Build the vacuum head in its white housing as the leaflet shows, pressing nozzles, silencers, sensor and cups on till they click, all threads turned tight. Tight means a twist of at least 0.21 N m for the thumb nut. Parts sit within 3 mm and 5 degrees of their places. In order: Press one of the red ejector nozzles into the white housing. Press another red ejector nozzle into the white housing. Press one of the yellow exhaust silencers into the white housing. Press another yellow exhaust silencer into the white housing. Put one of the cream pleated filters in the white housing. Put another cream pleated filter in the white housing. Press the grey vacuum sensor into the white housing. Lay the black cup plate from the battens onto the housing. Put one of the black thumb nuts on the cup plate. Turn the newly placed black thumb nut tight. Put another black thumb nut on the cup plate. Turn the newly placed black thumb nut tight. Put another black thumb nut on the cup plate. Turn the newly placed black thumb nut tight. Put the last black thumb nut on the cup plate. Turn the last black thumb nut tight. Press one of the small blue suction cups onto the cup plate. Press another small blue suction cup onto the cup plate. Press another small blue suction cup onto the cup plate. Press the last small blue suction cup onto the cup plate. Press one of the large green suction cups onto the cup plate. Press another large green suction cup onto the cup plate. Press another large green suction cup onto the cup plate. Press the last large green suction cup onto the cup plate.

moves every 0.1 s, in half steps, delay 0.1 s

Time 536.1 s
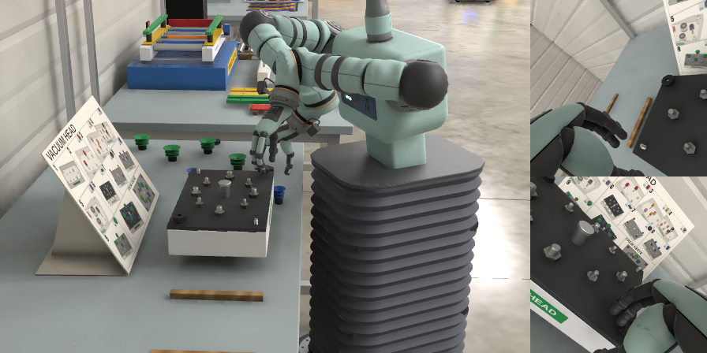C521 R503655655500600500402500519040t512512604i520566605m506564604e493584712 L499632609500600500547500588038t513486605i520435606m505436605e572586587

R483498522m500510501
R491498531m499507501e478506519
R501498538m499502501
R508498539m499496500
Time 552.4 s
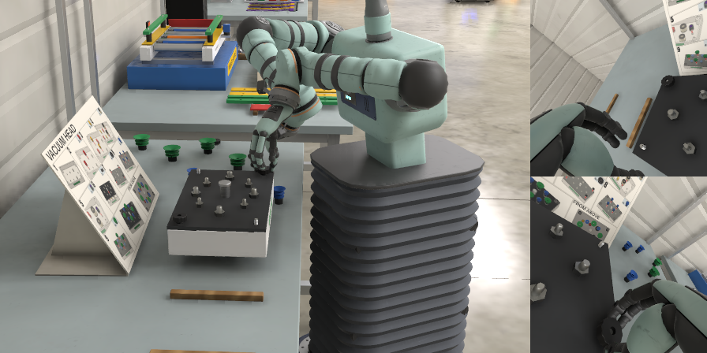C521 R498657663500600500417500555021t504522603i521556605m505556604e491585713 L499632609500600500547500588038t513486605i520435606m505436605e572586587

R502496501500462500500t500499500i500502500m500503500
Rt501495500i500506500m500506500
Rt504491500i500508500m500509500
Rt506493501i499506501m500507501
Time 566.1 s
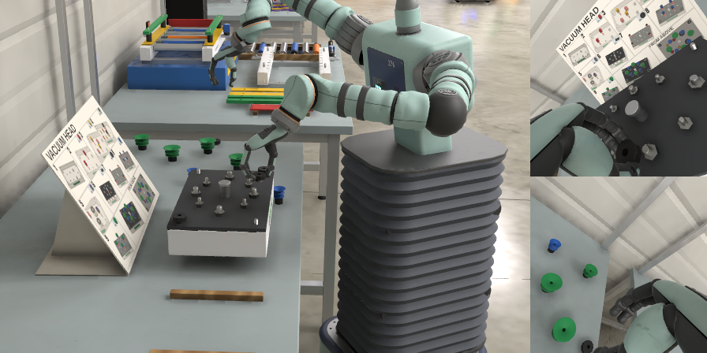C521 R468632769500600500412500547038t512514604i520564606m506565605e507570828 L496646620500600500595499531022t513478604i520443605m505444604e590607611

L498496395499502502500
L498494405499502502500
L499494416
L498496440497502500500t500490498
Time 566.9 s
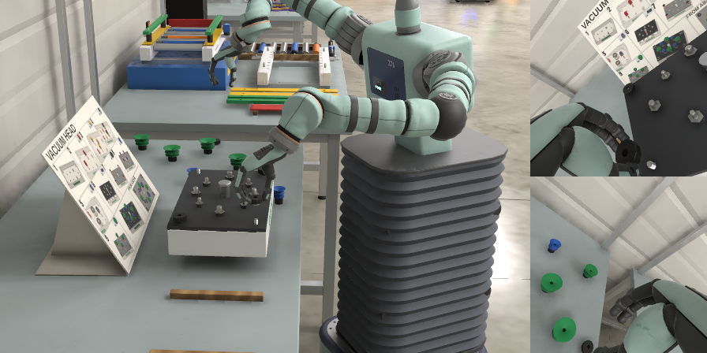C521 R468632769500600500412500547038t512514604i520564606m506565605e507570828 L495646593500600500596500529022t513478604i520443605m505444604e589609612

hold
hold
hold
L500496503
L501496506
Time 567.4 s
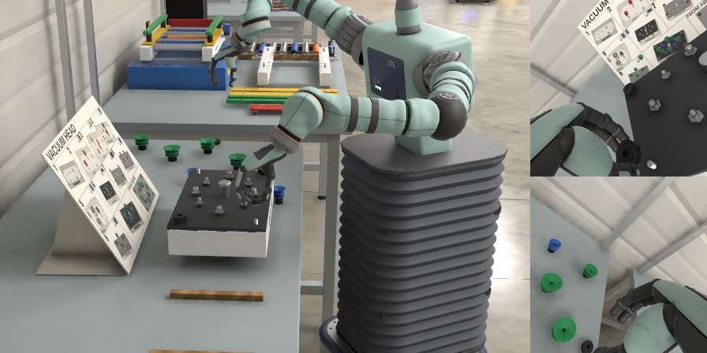C521 R468632769500600500412500547038t512514604i520564606m506565605e507570828 L494646593500600500596500529022t513478605i520442605m505443605e589609612

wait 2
L502496501
hold
L502500501
L502506501
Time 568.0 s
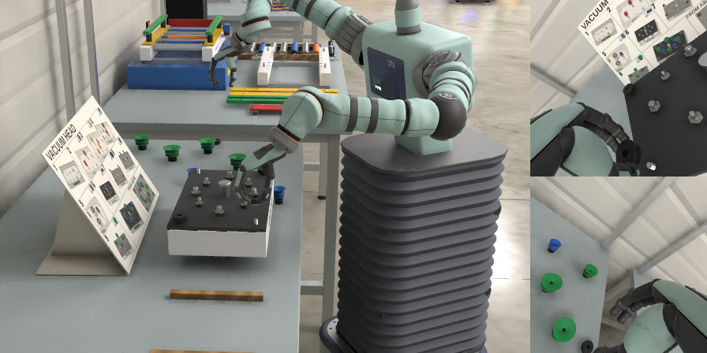C521 R468632769500600500412500547038t512514604i520564606m506565605e507570828 L494646593500600500596500529022t513478605i520442605m505443605e589609612

L503514502
L504526501
L504526501
L503520500
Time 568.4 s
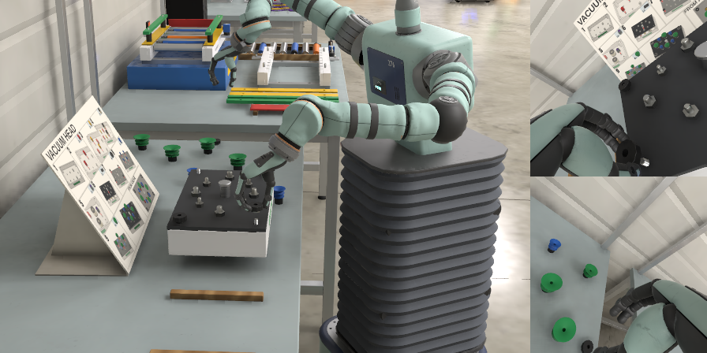C521 R468632769500600500412500547038t512514604i520564606m506565605e507570828 L495651593500600500596500529022t513478605i520442605m505443605e590611612

L502512501
L502508504
L502506504
L502504501
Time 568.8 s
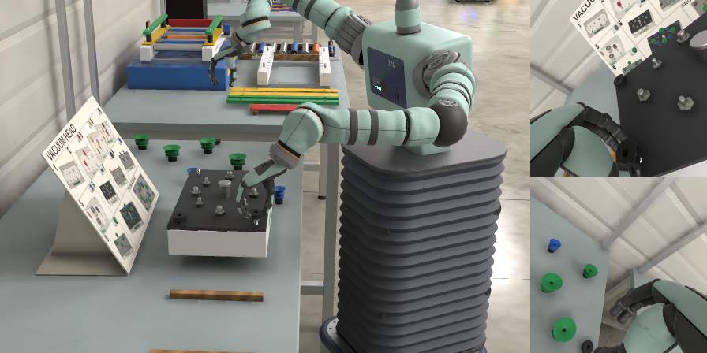C521 R468632769500600500412500547038t512514604i520564606m506565605e507570828 L495654593500600500596500529022t513478605i520442605m505443605e590613612

L502502501t502493498
hold
hold
hold
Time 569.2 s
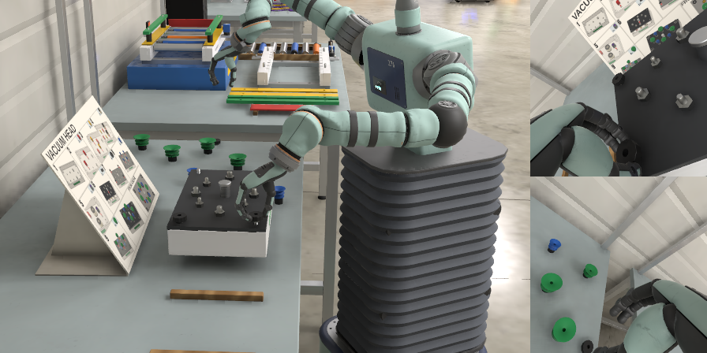C521 R468632769500600500412500547038t512514604i520564606m506565605e507570828 L495655593500600500596500529022t514478604i520442605m505443605e590613612

L500498503
L500500503502506501500
L502500504503536500500
L502498504501568498500
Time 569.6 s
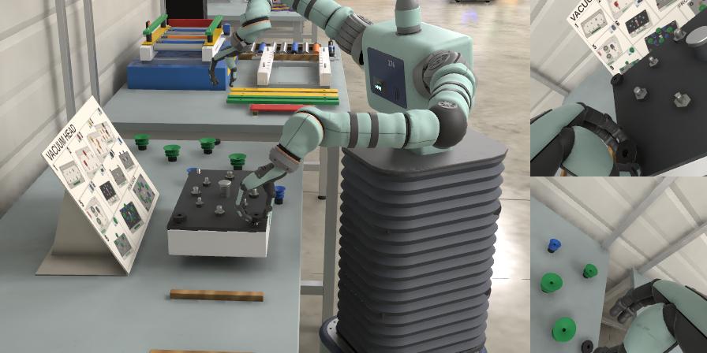C521 R468632769500600500412500547038t512514604i520564606m506565605e507570828 L495655593500600501598500518022t514478604i520442605m505444605e589614612

L500498503500582500500
L500496503499584502500t501491498i500506499m500503499
L502496504499582502500t500490498i500507499
L502498504498576499500t500491498i500506499
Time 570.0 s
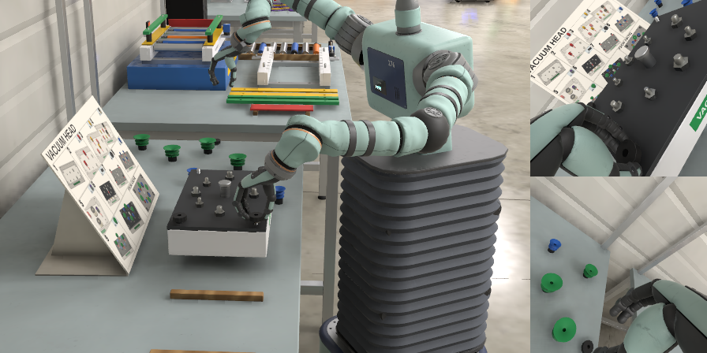C521 R468632769500600500412500547038t512514604i520564606m506565605e507570828 L495656593500600501590501457022t514478604i520442606m505444605e577617617

L501498506498550499500t500497499i499502499m500501499
L502496507t500501500i499499500m500499500
Lt500501500i500498500m500498500
Lt501501500i500497500m500497501
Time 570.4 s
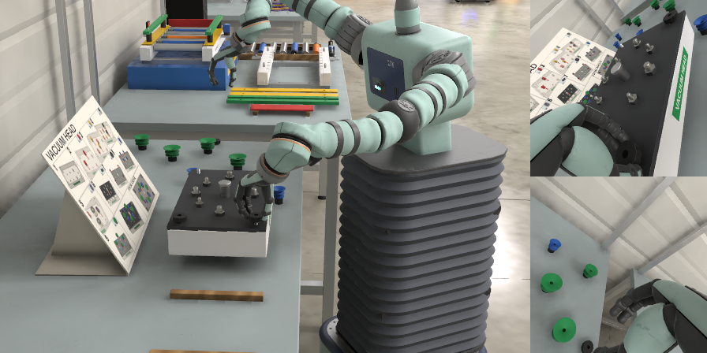C521 R468632769500600500412500547038t512514604i520564606m506565605e507570828 L494656593500600500579500438025t513480604i519442606m505443605e568615621

Lt501502500i500497500m500497500
Lt501505500i500495500m500495500
L503496502500500500500t500507500i500493500m500492500
Lt499506500
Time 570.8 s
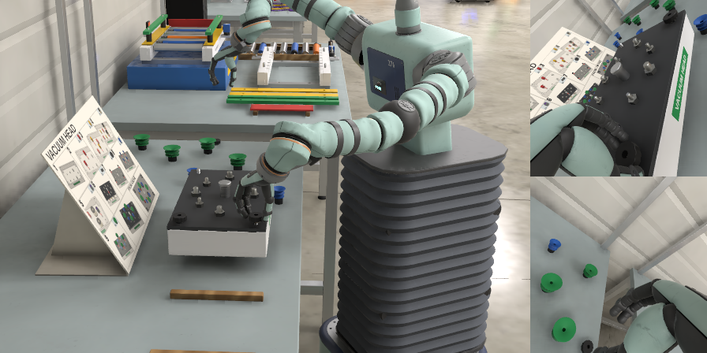C521 R468632769500600500412500547038t512514604i520564606m506565605e507570829 L494656593500600500579500438035t514484605i520436606m505438605e568615621

hold
hold
hold
Lm501500500
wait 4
L505496504
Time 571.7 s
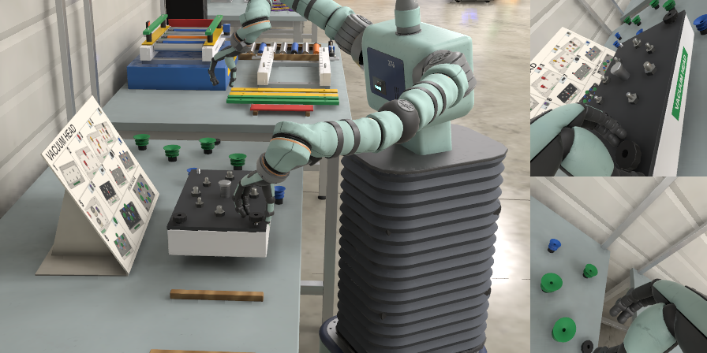C521 R468632769500600500412500547038t512514604i520564606m506565605e507570828 L494656593500600500579500438042t513488604i520433606m506434605e568615621

hold
hold
L503498502500464500500
L503498502498426499500
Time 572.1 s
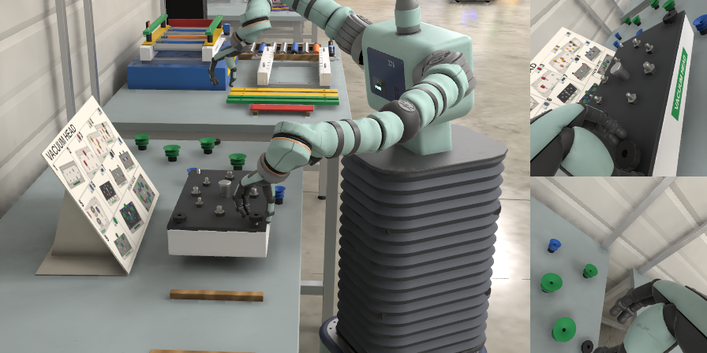C521 R468632769500600500412500547038t512514604i520564606m506565605e507569828 L494656593501600500585499448042t513488604i520433606m506434605e573616619

L512496504499434502500
L520494503502470504500
L524494508502492501500
L520496523
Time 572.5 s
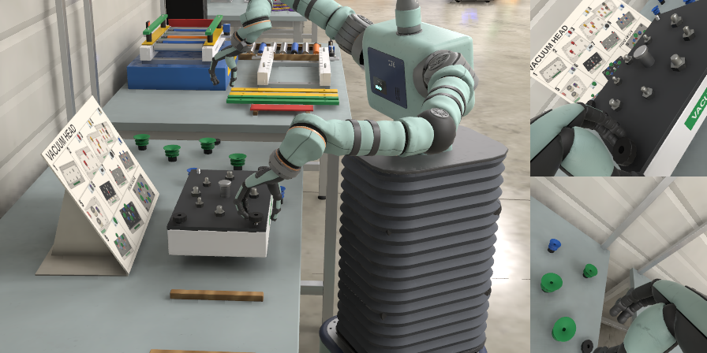C521 R468632769500600500412500547038t512514604i520564606m506565605e507570828 L498655594500600500597500475043t513488604i520433606m506431605e587617613

L519498527e526494492
L525496520m500504500
L528496509m500505500
L526498500
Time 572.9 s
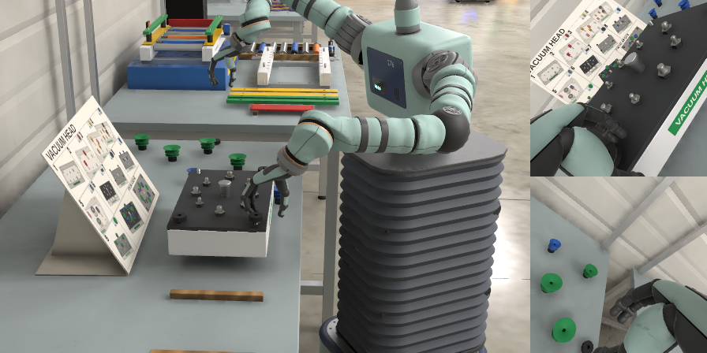C521 R468632769500600500412500547038t512514604i520564606m506565605e507569829 L502655598500600500597500475044t513488604i520433606m506430606e593616611

L523498493m499507499
L520498487
L513498477m499506499
L506498466500500500500
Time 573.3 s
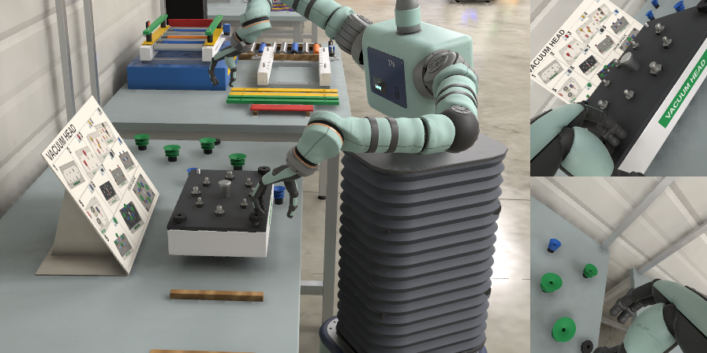C521 R468632769500600500412500547038t512514604i520564606m506565605e507569828 L505655595500600500597500475041t513488604i520433606m506436605e596616611

L498500460
L489502461m498498500
L482502468i500499500m499497500
L479500481i500496500m500496500
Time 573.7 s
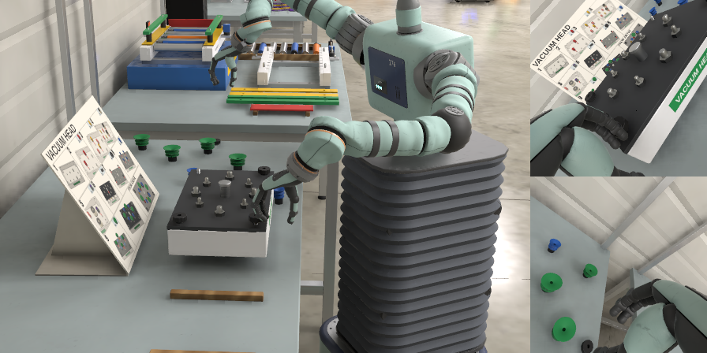C521 R468632769500600500412500547038t512514604i520564606m506565605e506569828 L504655587500600501597500475038t513488604i520438605m505437604e590616612

L478500496i500494500m501497501
L478498506i500492501
L479498514i501490501
L480498523i502488501
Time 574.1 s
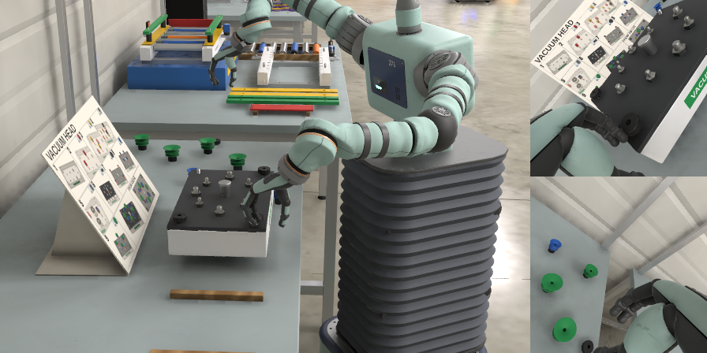C521 R468632768500600500412499547038t512514604i520564606m506565605e506569828 L500655586500600501597500475038t513488605i518440605m505434605e584616614

L486498532i503487501
L494498544i503488500
L507496546i503495500
L518494539i501502500
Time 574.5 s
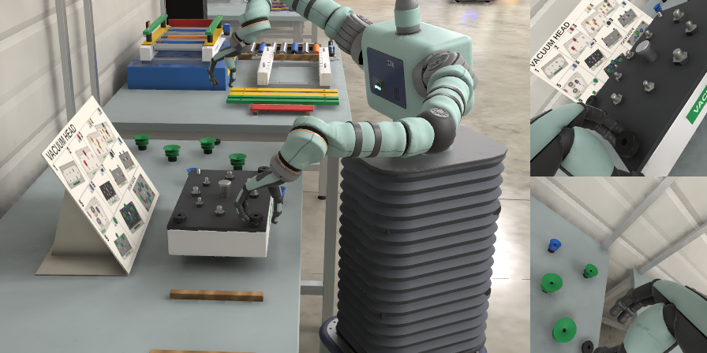C521 R468632769500600500412500547038t512514604i520564606m506565605e507569829 L497656593500600500597500475046t513488604i520426605m505432606e587617613

L520498530i500506500
L521498519i499507500
L525496507m500505499
L526496500
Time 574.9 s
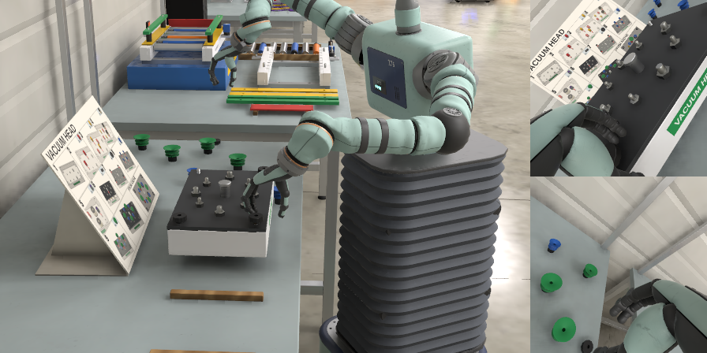C521 R468632769500600500412500547038t512514604i520564606m506565605e507569828 L502656598500600500597500475044t513488604i520433605m506431606e593616611

L522496491
L518498486m499505499
L513498477
L506498466m499505499
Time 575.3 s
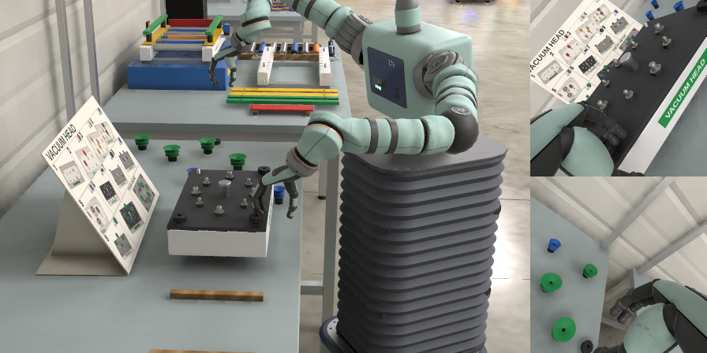C521 R468632769500600500412500547038t512514604i520564606m506565605e507569828 L505655596500600500597500474041t513488604i520433605m507435605e596616611

L498498460
L488502460m498498500
L482502468m499496501
L479500481i500495500
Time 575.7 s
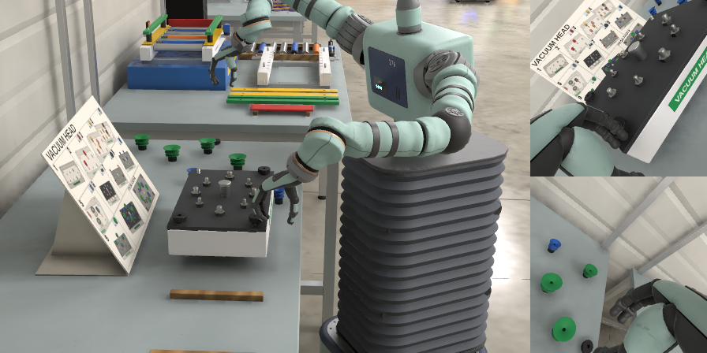C521 R468632769500600500412500547038t512514604i520564606m506565605e506569828 L504655588500600501597500474038t513488604i520439605m505436604e590617612

L476500495m501497501
L476498505i500492501
L477498513i501489501
L481498521i501487501
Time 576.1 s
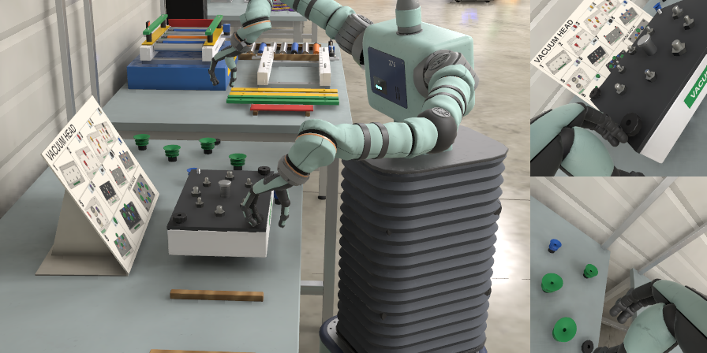C521 R468632768500600500412499547038t512514604i520564606m506565605e506569828 L499656586500600501597500475038t513488605i518441604m506434605e584617614

L486498532i502486501
L494496544i502488501
L498496539i503495500
L491496521i502503500
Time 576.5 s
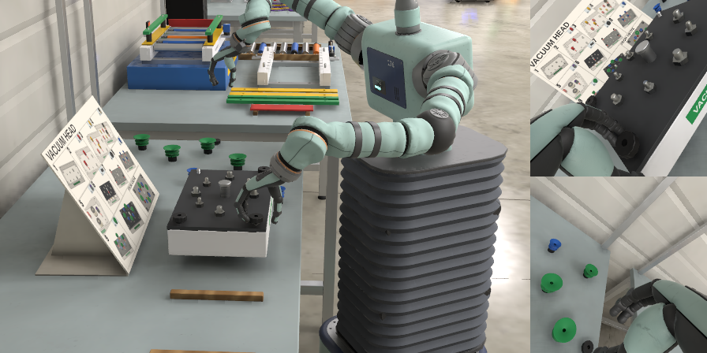C521 R468632769500600500412500547038t512514604i520564606m506565605e507569829 L497656593500600500597500475046t513488604i520426606m505433605e586617614

L485500509i500507500
hold
Li499504500
hold
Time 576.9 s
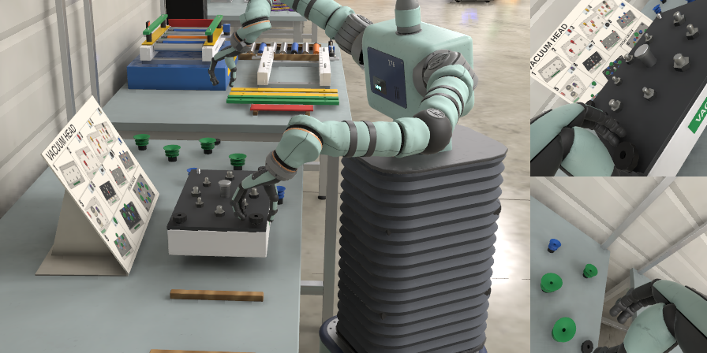C521 R468632769500600500412500547038t512514604i520564606m506565605e507569828 L495656594500600500597500475043t513488604i520432606m506433605e583618614

hold
hold
hold
L500496500
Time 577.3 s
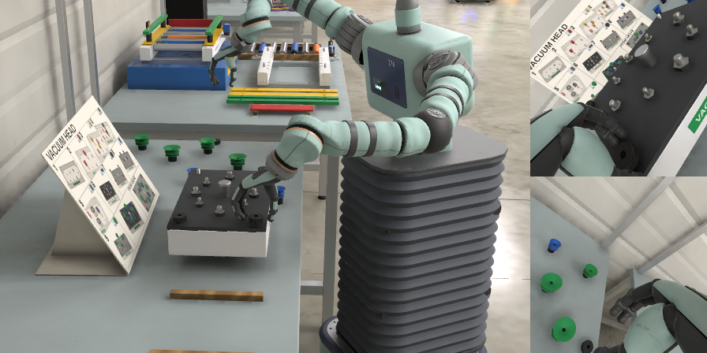C521 R468632769500600500412500547038t512514604i520564606m506565605e507569828 L495656594500600500597500475043t513488604i520433606m506433605e583618614

hold
hold
hold
L513496500
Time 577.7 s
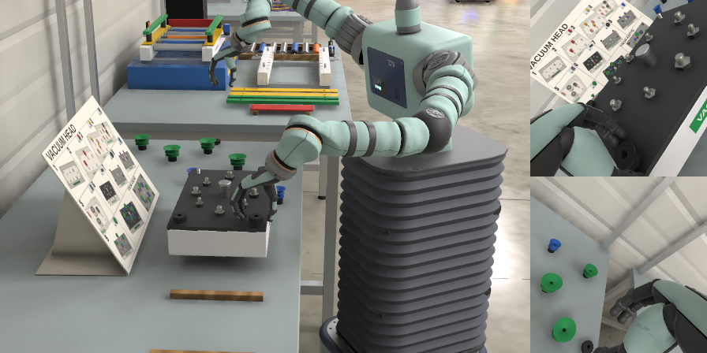C521 R468632769500600500412500547038t512514604i520564606m506565605e507569828 L495656594500600500597500475043t513488604i520433606m506433605e583618614

L521496499e518494493
L521496511
L520496526
L523496523
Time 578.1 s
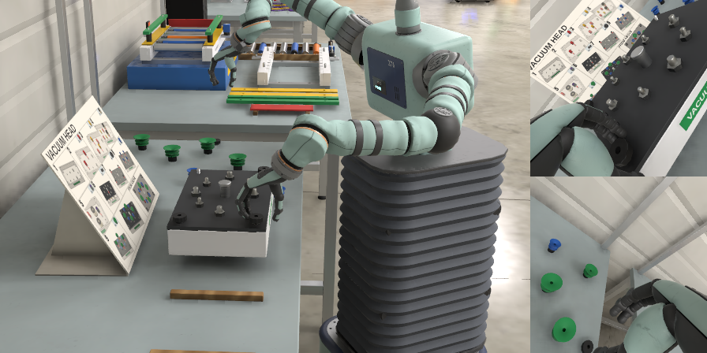C521 R468632769500600500412500547038t512514604i520564606m506565605e507569828 L498656596500600500597500475044t513488604i520433606m506430606e589616612

L523496515m500504499
L524496505m500506499
L524496498m499507499
L523498490m499508499
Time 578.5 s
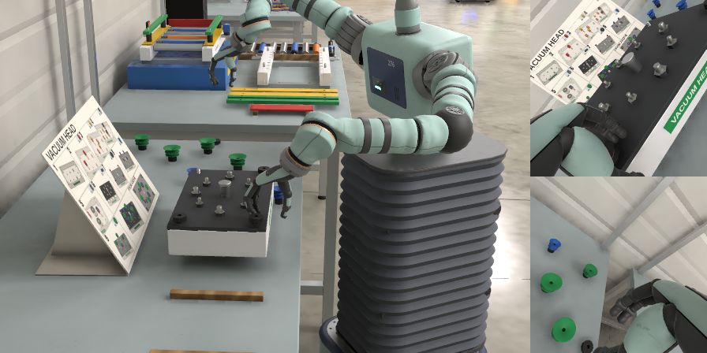C521 R468632769500600500412500547038t512514604i520564606m506565605e507569829 L503656598500600500597500475044t513488604i520433606m506429606e594616611

L519498482m499508499
L514498473m498508499
L505498464
L495500461
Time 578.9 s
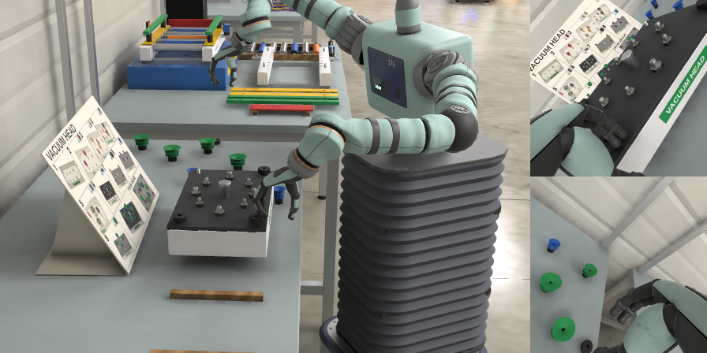C521 R468632769500600500412500547038t512514604i520564606m506565605e506569828 L506655593500600500597500474039t513488604i520433606m506439604e595616611

L488502463m499498500
L484500472i500498500m499497500
L479498484i500495500m500496501
L478498496i500494500m501496501
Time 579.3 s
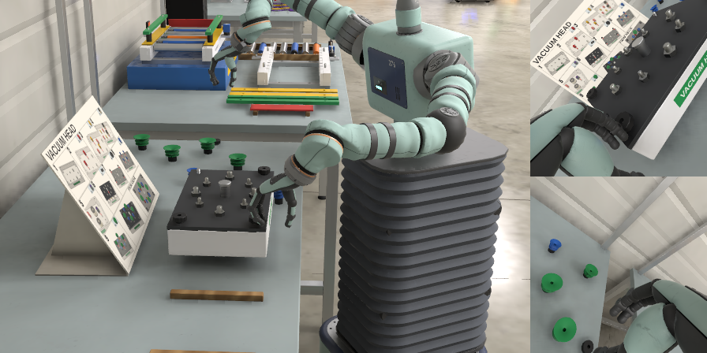C521 R468632768500600500412500547038t512514604i520564606m506565605e506570828 L503656586500600501597500475038t513488605i520438605m504437604e588617613

L478498506i500493500
L480498513i501491501
L481498518i501490501m500499500
L486496527i502490501
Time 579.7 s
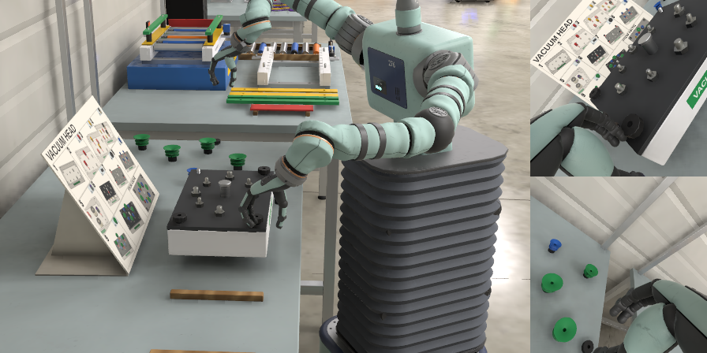C521 R468632768500600500412500547038t512514604i520564606m506565605e507570828 L498656587500600500597500475041t513488605i519435605m505434605e583617614

L495496536
L505496539i503497500
L512494540i501502500
L516496532i500505500
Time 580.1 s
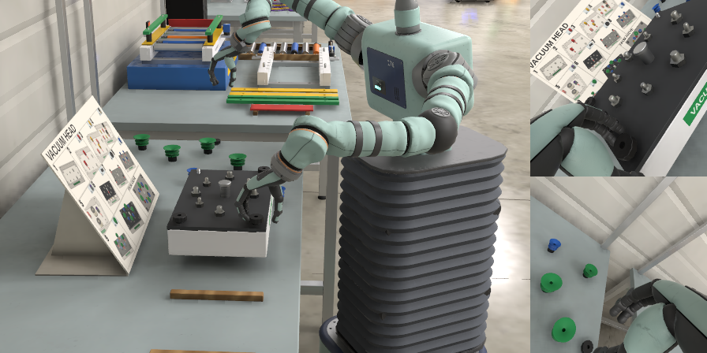C521 R468632769500600500412500547038t512514604i520564606m506565605e507569829 L498656594500600500597500475046t513488604i521428606m505431606e588617613

L520498523i499505500
L525498514m501505499
L526496505m501506499
L524498495m500507499
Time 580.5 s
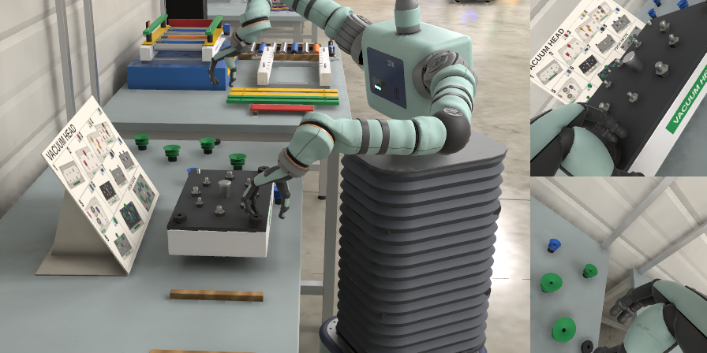C521 R468632769500600500412500547038t512514604i520564606m506565605e507569829 L502656598500600500597500475044t513488604i520433606m506429606e594617611

L521496489m500507499
L517498481m499508499
L511498473
L502498464
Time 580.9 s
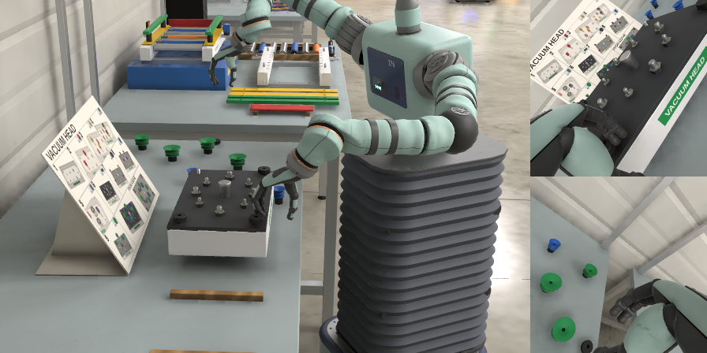C521 R468632769500600500412500547038t512514604i520564606m506565605e507569828 L505656595500600500597500474040t513488604i520433606m507438604e595616611

L496500462
L503502470m498497501
L510500477m499497501
L492498474m500496501
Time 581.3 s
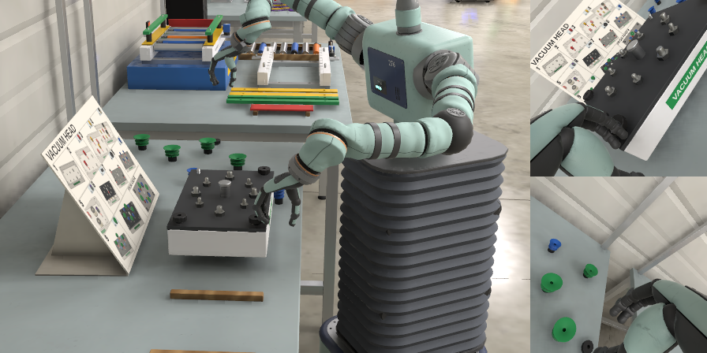C521 R468632768500600500412500547038t512514604i520564606m506565605e506570828 L506656588500600501597500475040t513488604i520434606m505437605e593617611

L466494472
L450494492
L451496518m500499500
L466498544m500499500
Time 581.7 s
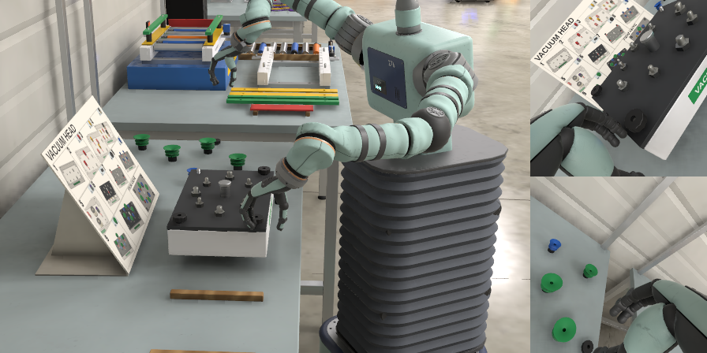C521 R468632769500600500412500547038t512514604i520564606m506565605e507569828 L497656585500600501597500475042t513488604i520433606m505434605e580617615

L485498559e514500495
L498498542
hold
L502498504
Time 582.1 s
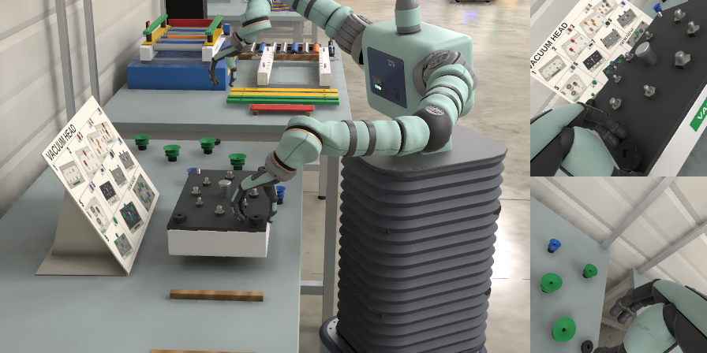C521 R468632769500600500412500547038t512514604i520564606m506565605e507569828 L495657593500600500597500475042t513488604i520433606m505433605e583617614

hold
Lt500497500i500503500m500503500
Lt500495499m500503499
L502496501500494500500t501484497i499508498m500508498
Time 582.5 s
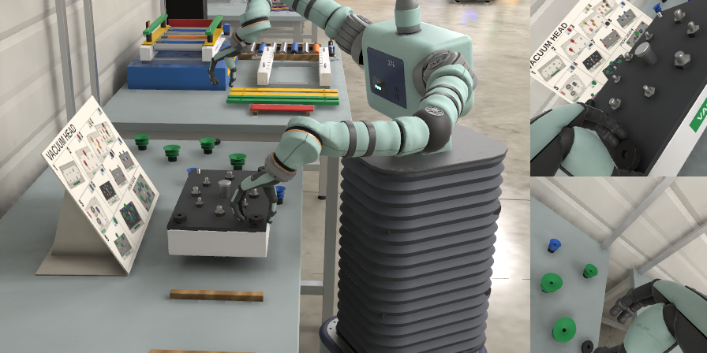C521 R468632769500600500412500547038t512514604i520564606m506565605e507569828 L494657593500600500597500475038t513486604i520435606m505435605e583617614

L502496501500460500500t500497500i500503500m500502500
L502496501500424500500t499502501i500499500m500499501
L502496504499408502500t500505501i500497501
L501496506499406502500m500499500
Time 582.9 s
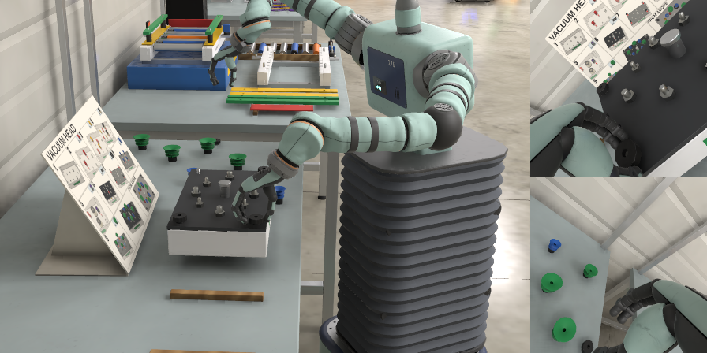C521 R468632769500600500412500547038t512514604i520564606m506565605e507569828 L495657593501600500598499522034t513483604i520437605m505437605e589613612

L500496503502406501500
L500496503500404500500
L500496503499404502500
L502494501497404500500
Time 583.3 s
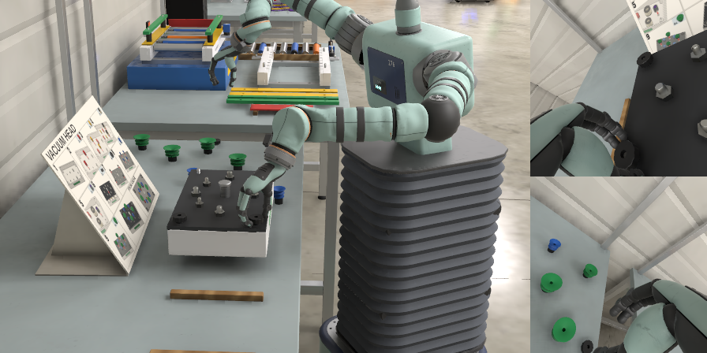C521 R468632769500600500412500547038t512514604i520564606m506565605e507569828 L494657594499600501559500581035t513485604i520436606m505437605e584610613

L502494501498404499500
L500496503498404499500
L500496503498404499500
L503496502500406497500
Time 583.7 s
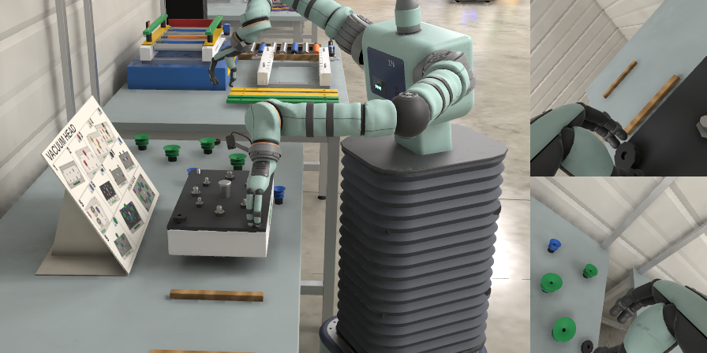C521 R468632769500600500412500547038t512514604i520564606m506565605e507569828 L494657593499600500490500599036t513485604i520436606m505437605e568610621

L503496502500410497500
L502496504500416500500
L504496505500442500500
L505496506500476497500
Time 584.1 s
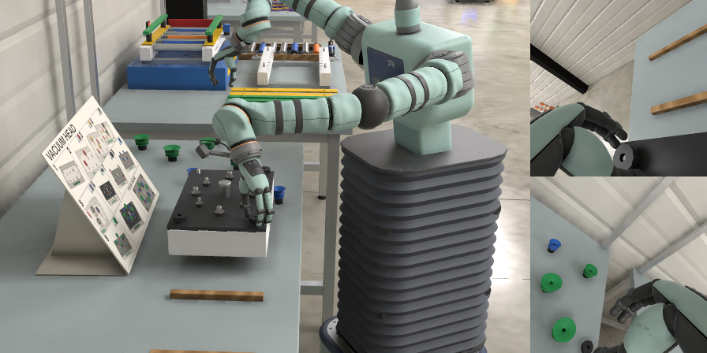C521 R468632769500600500412500547038t512514604i520564606m506565605e507569828 L494657593499600500437499577036t513485604i520436606m505437605e551610636

hold
Lt500498500i500502500m500501500
L508498503t500493500i500508500m500506500
Lt500491500i500509500m500508500
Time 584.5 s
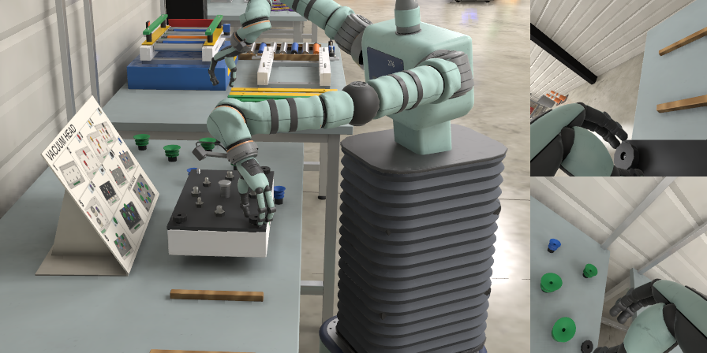C521 R468632769500600500412500547038t512514604i520564606m506565605e507569829 L494657593500600500435500576031t513483604i520439606m505439605e549610637

Lt500489498i500505499m500505499
Lt500501500i500503500m500499500
Lt500490497i500507498m500505498
Lt502478493i499513496m499512496
Lt503469487i498517493m499517493
